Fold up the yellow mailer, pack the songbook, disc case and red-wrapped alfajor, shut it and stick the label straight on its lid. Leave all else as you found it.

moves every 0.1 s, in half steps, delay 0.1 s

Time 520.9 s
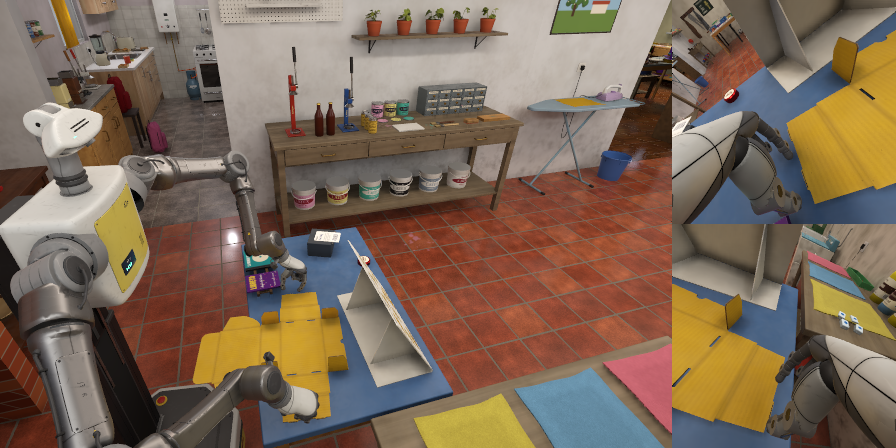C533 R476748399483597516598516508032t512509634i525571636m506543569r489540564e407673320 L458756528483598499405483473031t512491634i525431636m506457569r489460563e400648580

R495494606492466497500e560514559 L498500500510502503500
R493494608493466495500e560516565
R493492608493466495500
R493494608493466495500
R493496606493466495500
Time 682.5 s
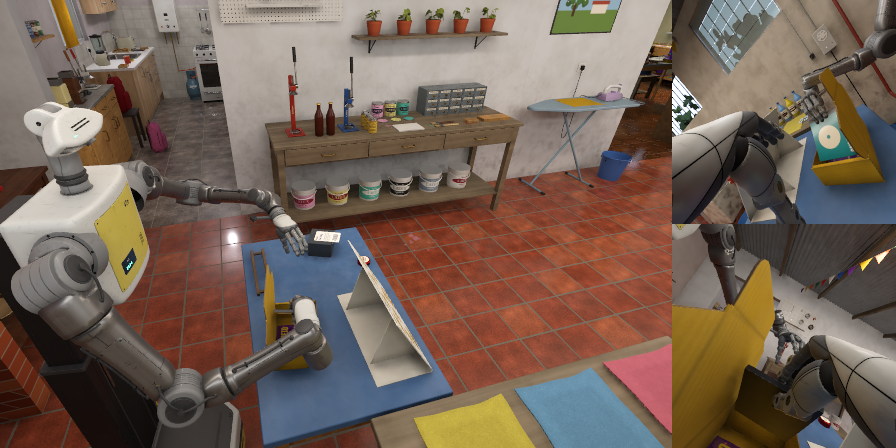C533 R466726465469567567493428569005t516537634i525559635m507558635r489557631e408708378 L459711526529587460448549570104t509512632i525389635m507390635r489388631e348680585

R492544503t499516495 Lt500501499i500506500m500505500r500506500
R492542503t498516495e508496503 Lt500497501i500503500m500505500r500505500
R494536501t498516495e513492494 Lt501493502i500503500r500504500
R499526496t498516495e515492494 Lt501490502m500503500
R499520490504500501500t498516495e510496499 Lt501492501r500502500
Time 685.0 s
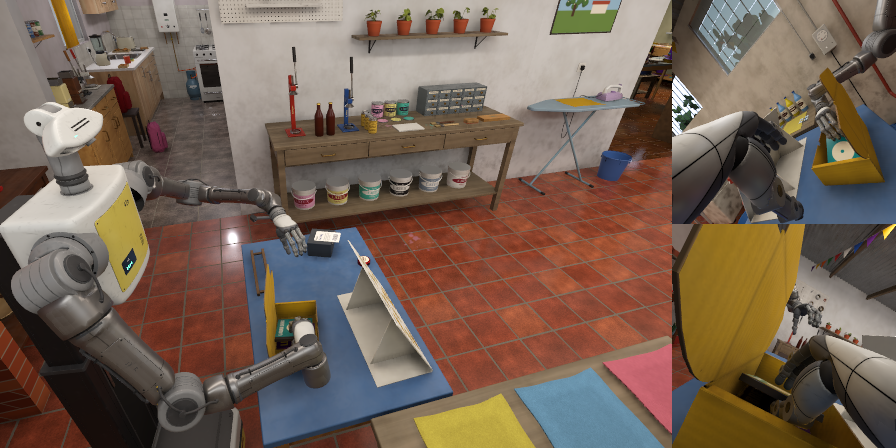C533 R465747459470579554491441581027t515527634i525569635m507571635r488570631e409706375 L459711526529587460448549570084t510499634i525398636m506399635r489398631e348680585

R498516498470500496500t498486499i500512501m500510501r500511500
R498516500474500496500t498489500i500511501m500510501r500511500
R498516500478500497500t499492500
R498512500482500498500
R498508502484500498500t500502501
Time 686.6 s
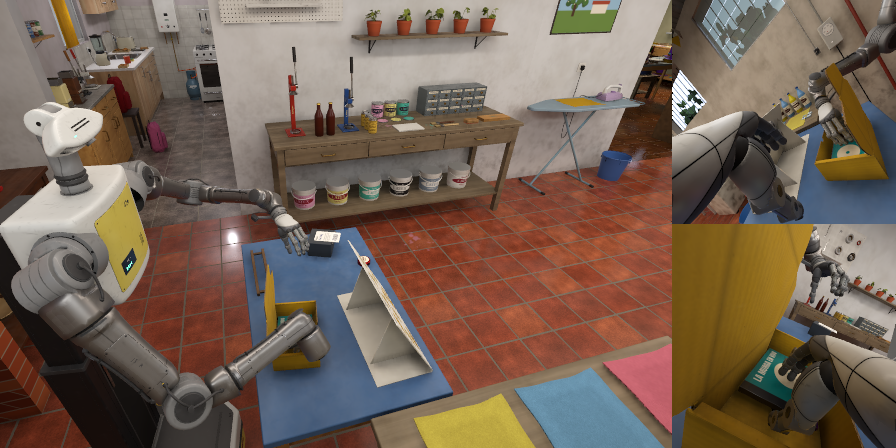C533 R465748459474594523489474596054t513516634i525586636m506586635r488587631e413703373 L463712531528588463439546564084t510499634i525398636m506399635r489398631e350679585

R500420488 L547510555502466514500
R501414476 L549510555502466514500
R500416468502502500500 L549510553502464514500
R501442450505510495500 L549512555502464514500
R499468433512520489500 L549512555504464515500
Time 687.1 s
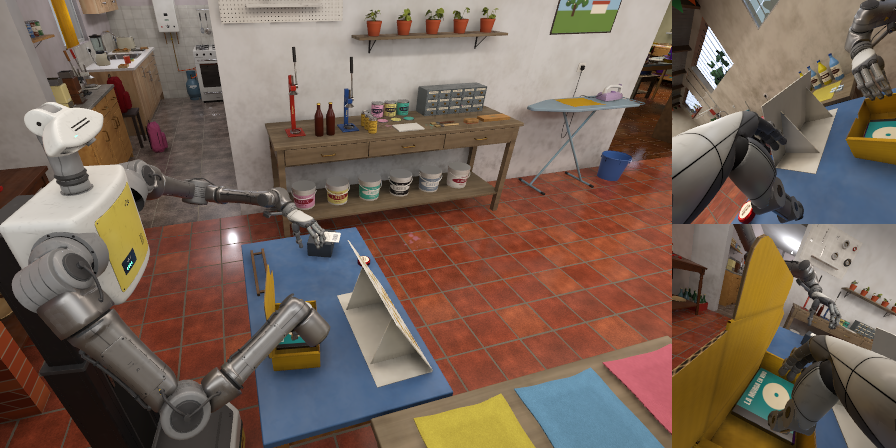C533 R466729454476594524490473596054t513516634i525586636m507586635r488587631e415701367 L475715545526592471418537544084t510499634i525398636m506399635r489398631e354679585

R499482423514526488500 L547510555504464515500
R497486421514528488500 L549508553502464514500
R499486423514526488500 L549510555502466514500
R499486423514526488500 L551512558504466515500
R498488425514528488500 L551512558504464515500
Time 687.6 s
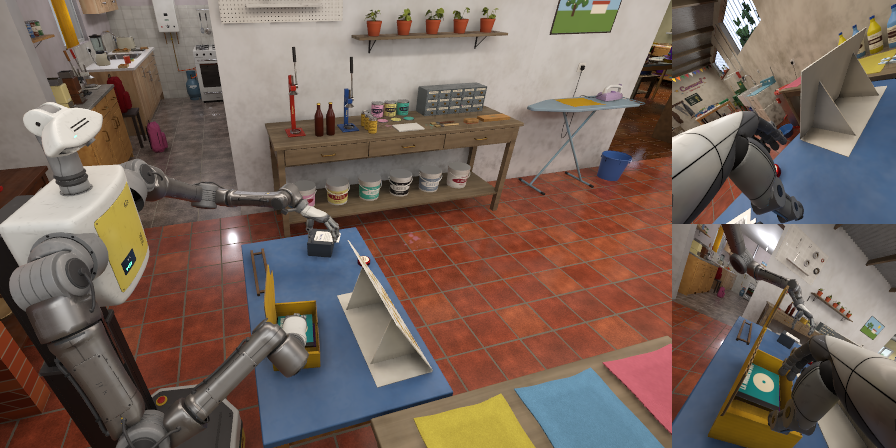C533 R467724435494592538509462592054t513516634i525586636m507586635r488587631e399704350 L487719560520596479404523517084t510499634i525398636m506399635r489398631e365681581

R498488425514528488500 L549512555504464515500
R498486425514526488500 L549512555504464515500
R498486429512524488500e432510480 L549510555504464517500
R498494453507516491500 L551510558504464517500
L551512558504466515500
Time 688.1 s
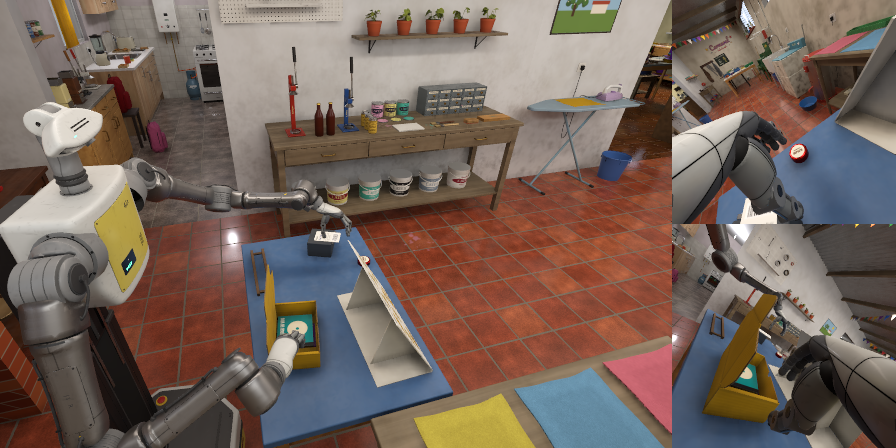C533 R467720416515587548525450583054t513516634i525586636m507586635r488587631e377708341 L502723577509599486402507483084t510499634i525398636m506399635r489398631e384680573

L551514558504466515500
L547510555504468515500
R498498500 L530504532503478508500
L509498509
L496496501
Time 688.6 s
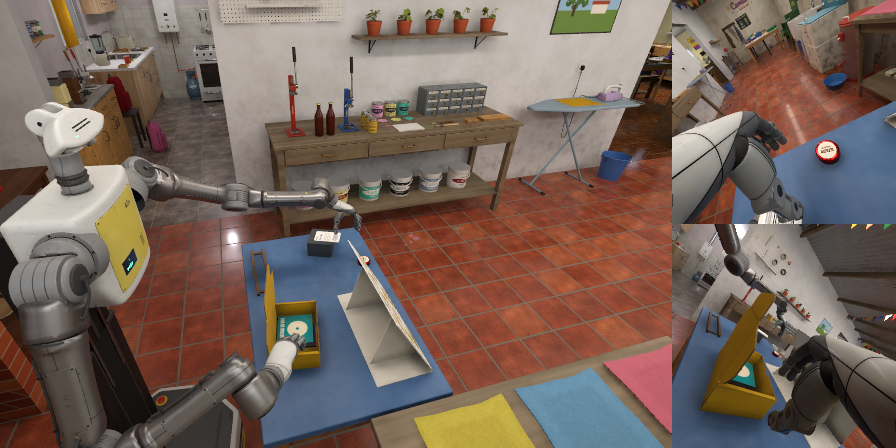C533 R468721416515586548525450583054t513516634i525586636m507586635r488587631e376708341 L511726588502599488408497462084t510499634i525398636m506399635r489398631e400675566

hold
hold
hold
R502500500
L500498500
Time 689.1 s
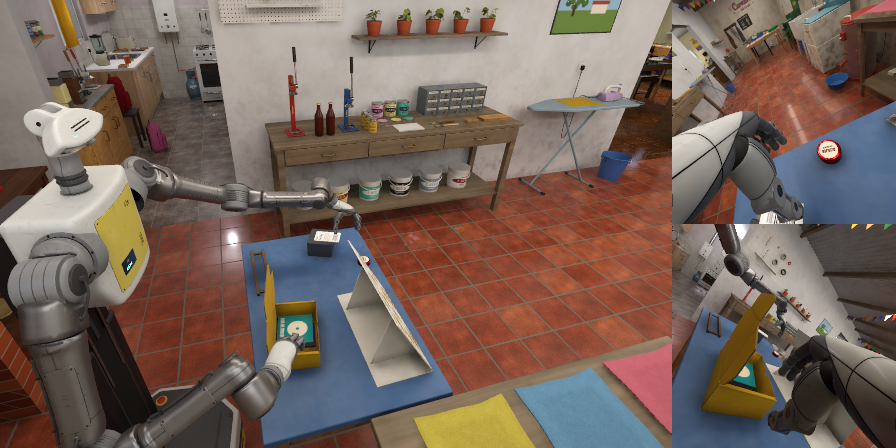C533 R468721416515586548525450583054t513516634i525586636m507586635r488587631e377708341 L511726588503599489408498462084t510499634i525398636m506399635r489398631e399675566

R500500500
R498500500
hold
hold
B501501496
B505504483
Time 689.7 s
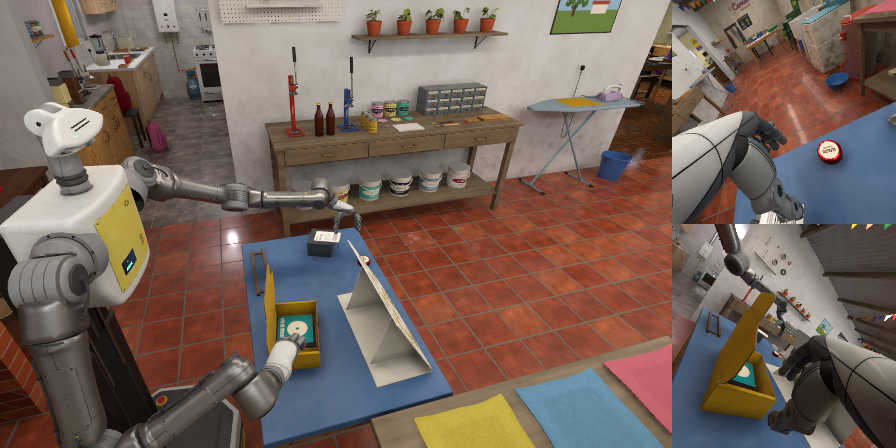C533 R468721416515586548525450583054t513516634i525586636m507586635r488587631e377708341 L512726588503599489407498462084t510499634i525398636m506399635r489398631e400675566

B509508468
L500500498 B511510460
B510509466
B506505481
hold
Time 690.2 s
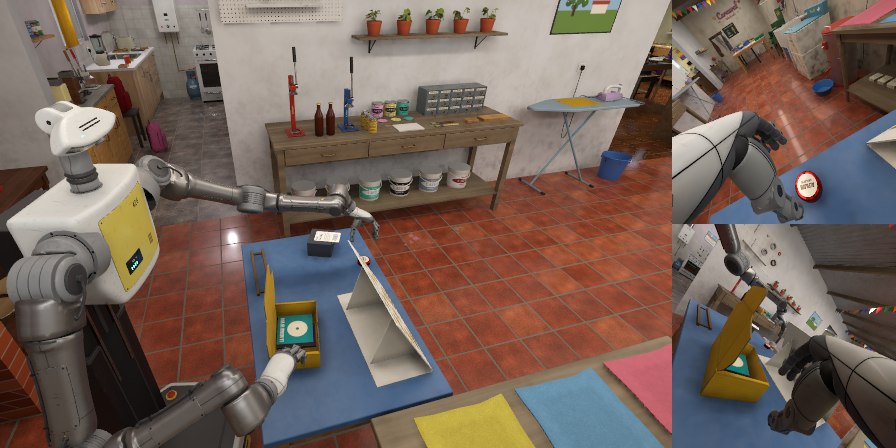C533 R469721406520587546534450579054t513516634i525586636m507586635r488587631e369708341 L531727572501599488404498473084t510499634i525398636m506399635r489398631e417675562

hold
hold
hold
hold
hold
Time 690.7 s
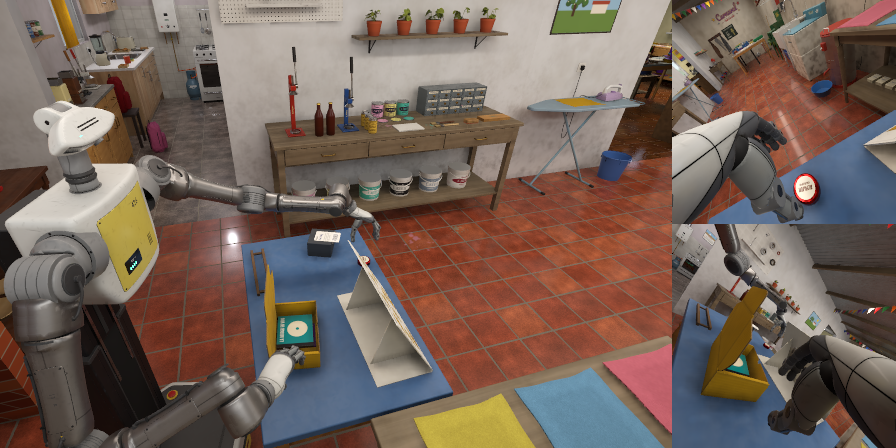C533 R468721405520586546534450579054t513516634i525586636m507586635r488587631e369708341 L530726572501599488404498472084t510499634i525398636m506399635r489398631e417675562

hold
hold
hold
hold
L498526500
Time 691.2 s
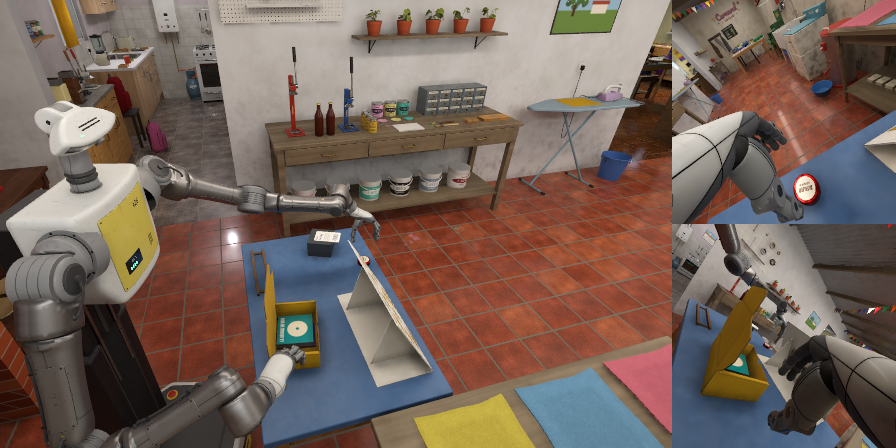C533 R468721405520586546534450579054t513516634i525586636m507586635r488587631e369708341 L530726572501599488404498472084t510499634i525398636m506399635r489398631e417675562

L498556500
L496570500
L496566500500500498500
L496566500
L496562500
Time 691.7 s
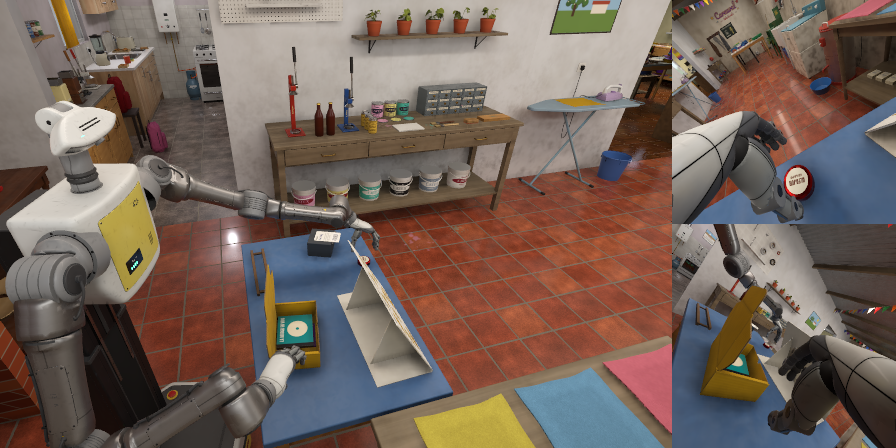C533 R468721405520586546534450579054t513516634i525586636m507586635r488587631e369708341 L530743572502599488404498473084t510499634i525398636m506399635r489398631e419678556

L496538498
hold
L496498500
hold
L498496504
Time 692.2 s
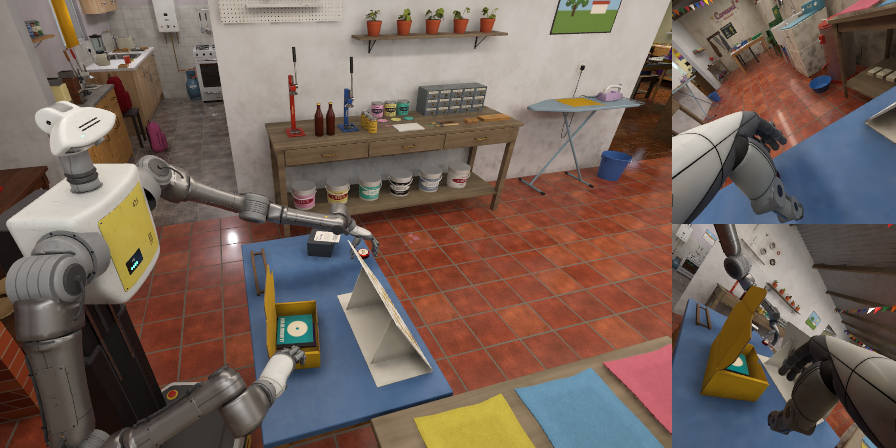C533 R468721405520586546534450579054t513516634i525586636m507586635r488587631e369708341 L530749572502599488404499473084t510499634i525398636m506399635r489398631e420679553

L497496522504490496500
L497498544508480492500
L494500556510476492500
L495496554510476492500
L495496532506484494500
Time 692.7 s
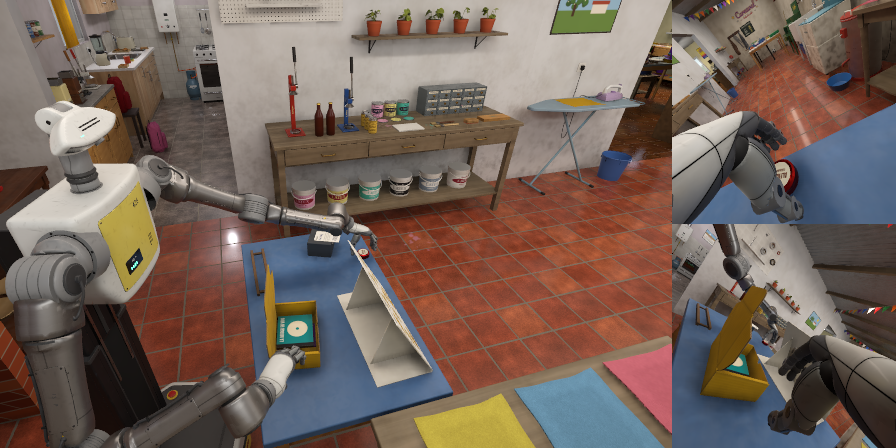C533 R468721406520586546534450579054t513516634i525586636m507586635r488587631e369708341 L530749583508600495409506458084t510499634i525398636m506399635r489398631e420680553

L496498512
hold
L498496498502500500500
hold
hold
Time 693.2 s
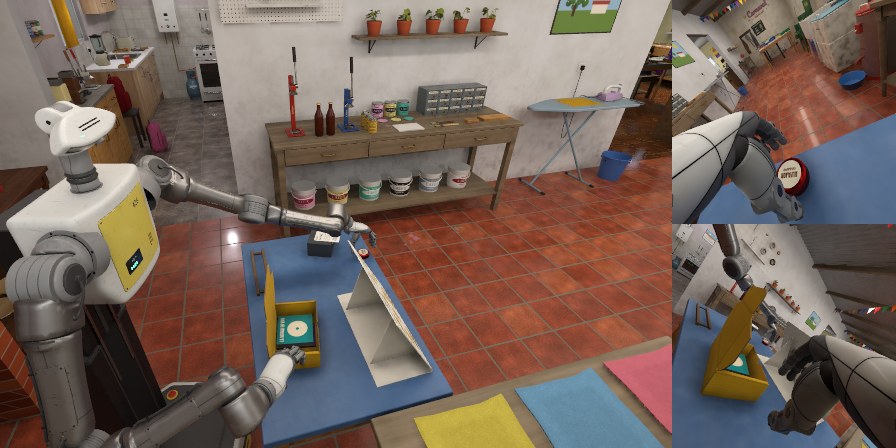C533 R468721405520586546534450579054t513516634i525586636m507586635r488587631e369708341 L530749585509600497411507455084t510499634i525398636m506399635r489398631e419680553

hold
hold
L496496498
L496494498
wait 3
L500516504
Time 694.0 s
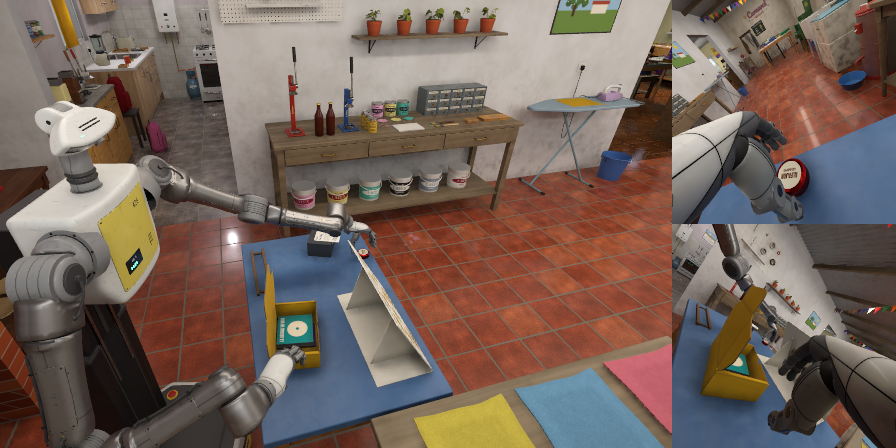C533 R468721405520586546534450579054t513516634i525586636m507586635r488587631e369708341 L530748585509600497411507456084t510499634i525398636m506399635r489398631e419680553

L504532508
L504536502
L500528498500500500500
Re504500502 Le539470461
L494500502
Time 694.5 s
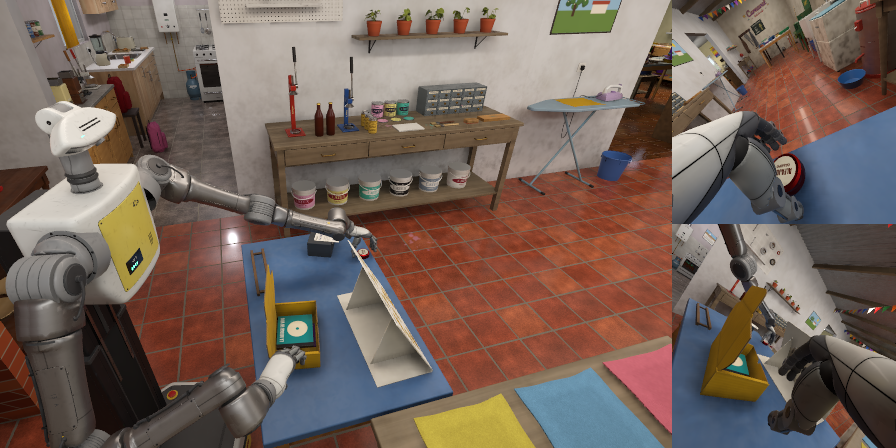C533 R468721405520587546534450579054t513516634i525586636m507586635r488587631e369709341 L531757586509600496411506456085t510499634i525398636m506399635r489398631e429675543

Le514478484
Le500498496
hold
hold
hold
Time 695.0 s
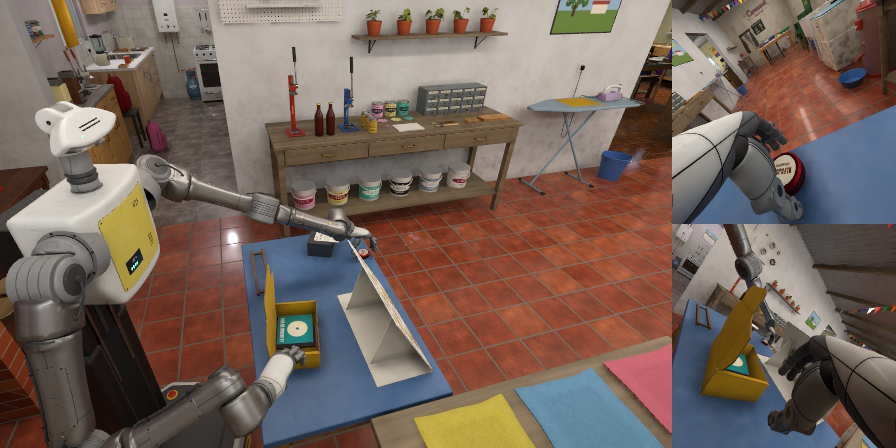C533 R468721405520586546534450579054t513516634i525586636m507586635r488587631e369708341 L531756587509600497411507456085t510499634i525398636m506399635r489398631e431672542

hold
L492494498t500498500i500503500m500503500r500504500
Lt501496500i500505500m500505500r500505500e498502498
Lm500505500r500505500
Lt501496500i500505500m500505500r500505500
Lt501496500i500505500m500505500r500505500
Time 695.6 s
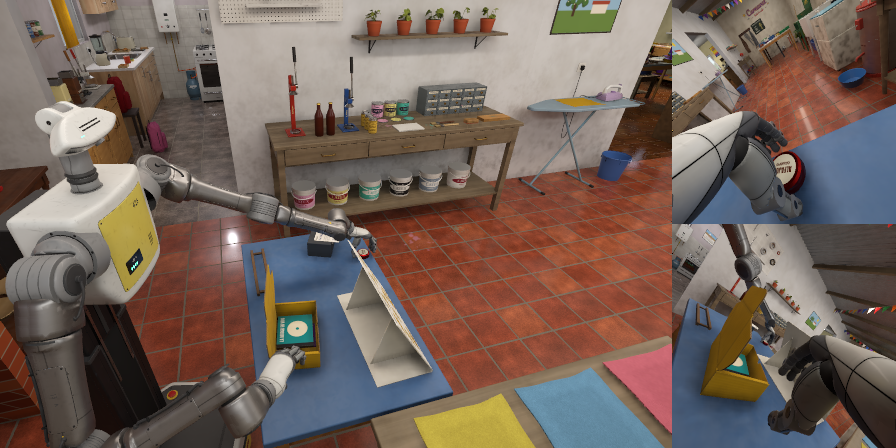C533 R468721405520586546534450579054t513516634i525586636m507586635r488587631e369708341 L531756587509600497411507455075t511495634i525404636m506404635r489404631e431673542

Lt501496500i500505500m500505500r500505500
Lt501496500i500505500m500505500r500505500
Lt501496500i500505500m500505500r500505500
Lt501496500i500505500m500505500r500505500
Lt501496500i500505500m500505500r500505500
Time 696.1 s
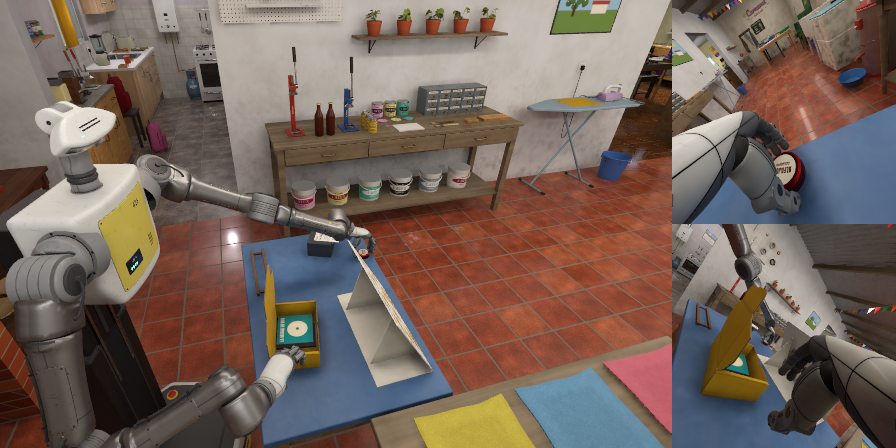C533 R468721405520586546534450579054t513516634i525586636m507586635r488587631e369708341 L531756587509600497411507456060t512489634i525412635m506413636r489413631e431673542

Lt501495500i500505500m500505500r500505500
Li500505500m500505500r500505500
Lt500501500i500505500m500501500r500505500
Lt500501500i500505500r500505500
Lt500498500i500501500m500501500r500504500
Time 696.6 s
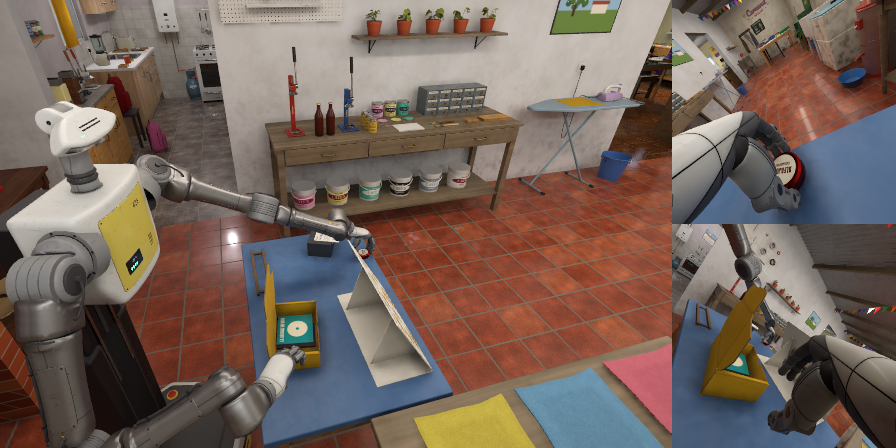C533 R468721405520586546534450579054t513516634i525586636m507586635r488587631e369708341 L531756587509600497411507456054t512488634i525419636m506416636r489421631e431673542

Lt501492499i500501499m500503499
Lt501489499i500502499
Lt501491499i499504499m500503499
L494492488500502500500t500492500m500504499r500501500e486514508
L494474490500500500500t500493500e463532527
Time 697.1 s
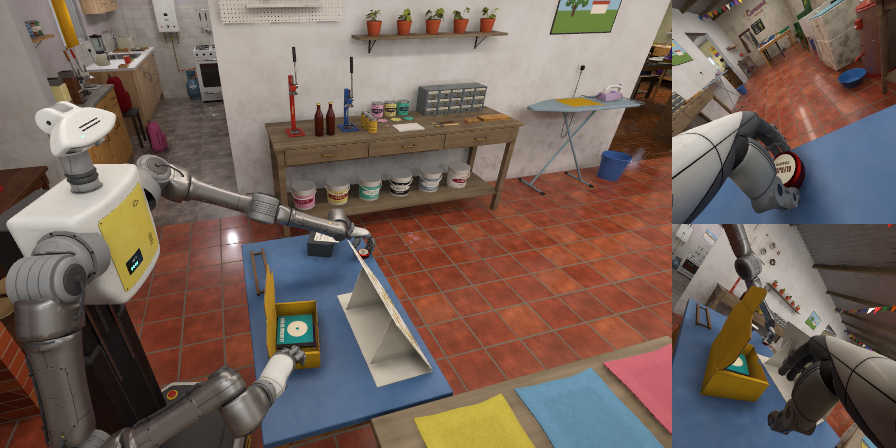C533 R468721405520586546534450579054t513516634i525586636m507586635r488587631e369708341 L531756586509600496410506456052t513485634i525419635m506416635r489423631e430674543

L492458500t500493500e457534535
L492452500500500498500
L487448480500504498500
L479442459500510500500
L464442437498518500500
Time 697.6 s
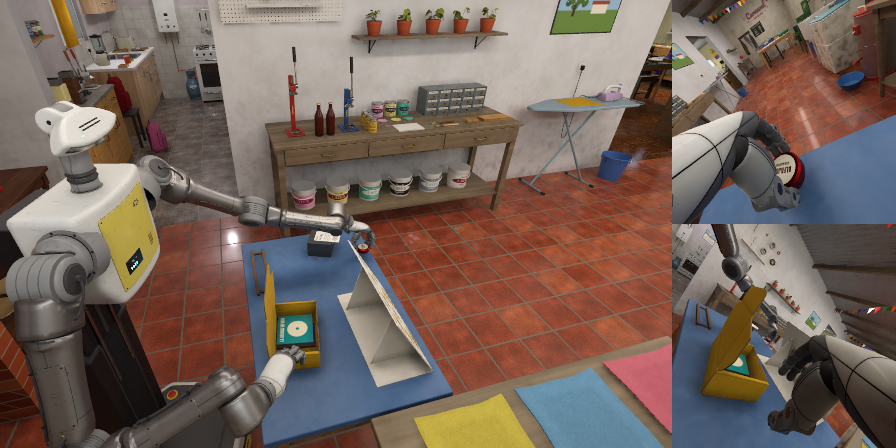C533 R468721406520586546534450579054t513516634i525586636m507586635r488587631e369708341 L529744582509600497409507458052t513485634i525419635m506417635r489423631e416684553

L452448419498524500500t500492499i500504500
L440456414498526502500t500492499
L438464416498528502500t500492500
L440472426496532502500t500492500e447508535
L442480436496536502500t500492500
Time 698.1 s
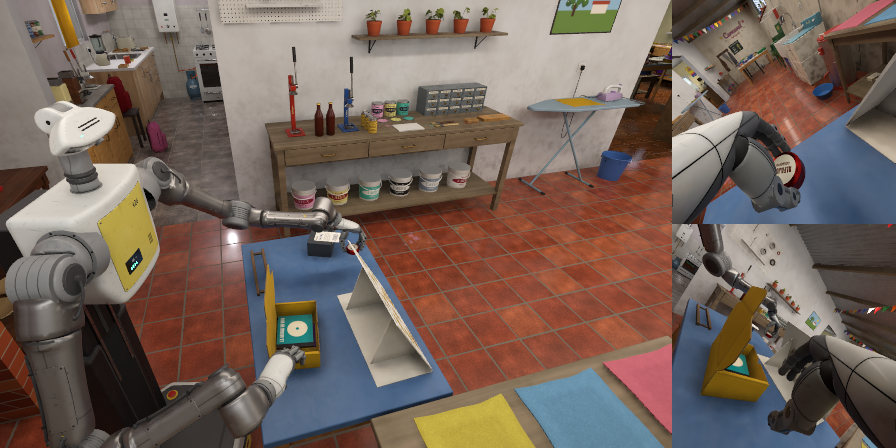C533 R468721405520586546534450579054t513516634i525586636m507586635r488587631e369708341 L515733562508600495402507480051t513485634i525419635m506417635r489423631e398692562

L439486444496540504500t500492499
L435490446496540504500t500492499
L433492448496540502500t500492499
L431492450496540502500t500492499
L431492450496540504500t500492499
